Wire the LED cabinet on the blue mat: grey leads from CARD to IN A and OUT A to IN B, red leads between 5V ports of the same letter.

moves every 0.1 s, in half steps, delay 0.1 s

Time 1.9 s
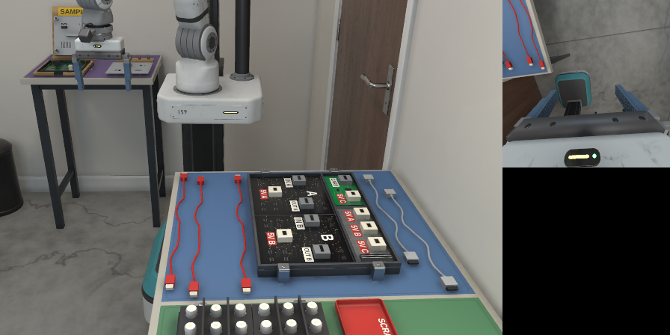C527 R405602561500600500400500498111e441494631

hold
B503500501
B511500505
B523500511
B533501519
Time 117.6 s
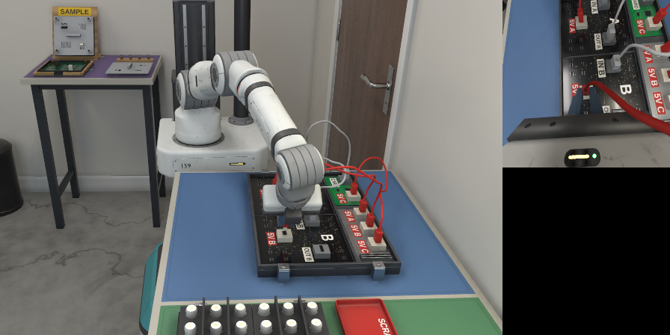C527 R519646476496583556600500506012e490580529

R499504502
R499508502
R497512501
R498512499499500502500
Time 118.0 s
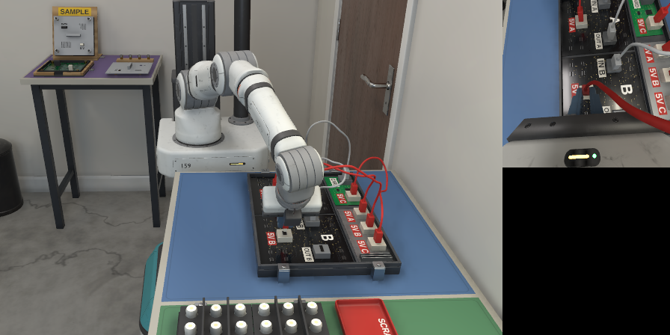C527 R519647476496583556600500506012e490580529

R500512500
R502510501
R498512499
R498514499
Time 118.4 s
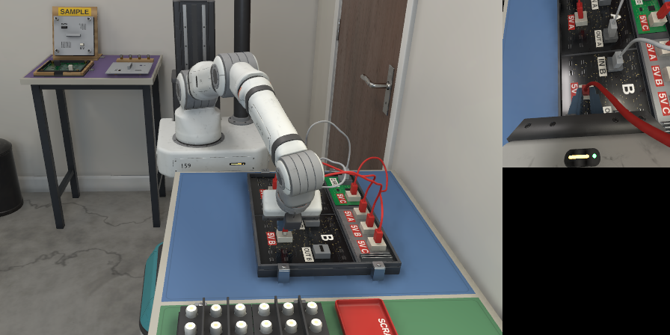C527 R519649476496583556600501506012e491581529

R500518500
R500522500
R500524500
R498528499
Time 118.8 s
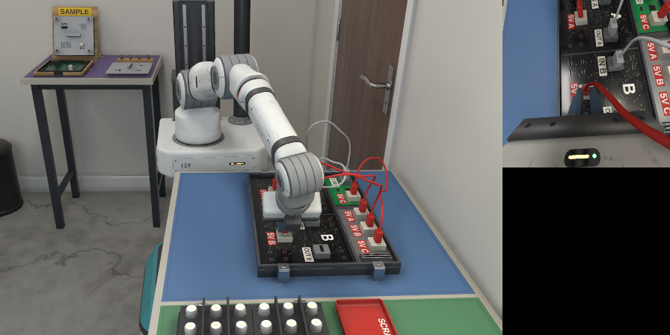C527 R519650476496583556600501506012e491582528

R498532499
R500530500
R500534500
R500538500
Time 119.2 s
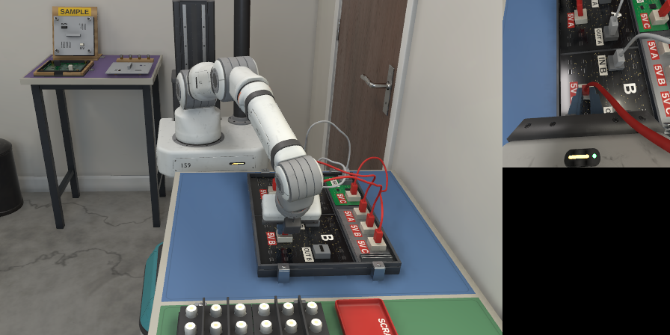C527 R519651476496582557600500506012e491583528

R501502498500500500500
hold
hold
hold
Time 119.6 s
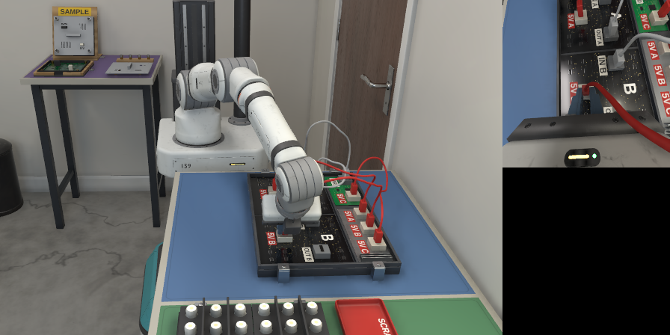C527 R519651476496582557600500506012e491583528

hold
hold
R500498500496500501500
R500496500
R500494500
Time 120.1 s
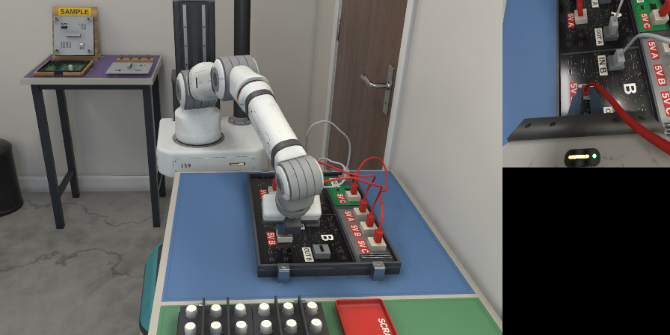C527 R519651476496583556600501506012e491582528

hold
hold
R500496500500500500518
R499498497
R500492487496500499500
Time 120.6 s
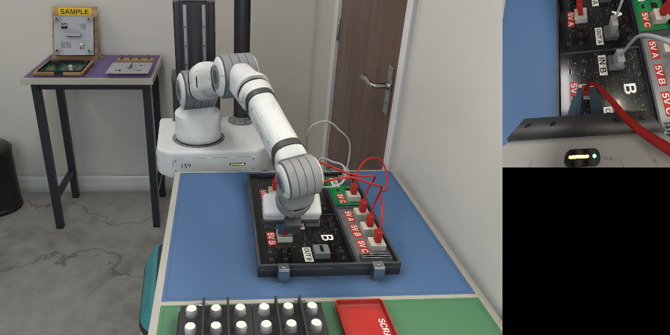C527 R519651476496583556600501506012e491581529

R501484477492500500500
R497480468485502500500
R492478464482506498500
R473474464477510499500
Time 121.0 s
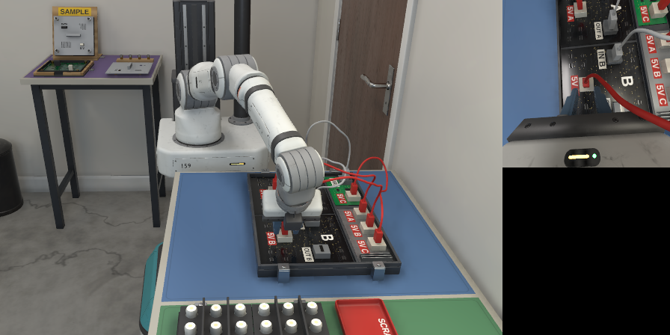C527 R519648471497587550600501505030e490582528

R453474471477512499521
R428468482479518500500
R408462492479522500538
R396448505480526502500
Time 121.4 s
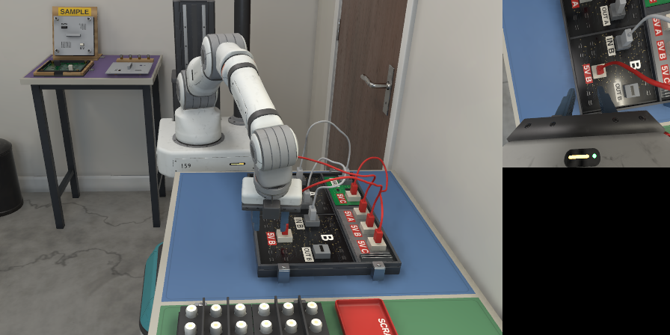C527 R508642466502593536600500495047e484571531

R393434515480528504540
R401428522482528505532
R415430524484524503540
R440442519491518503532
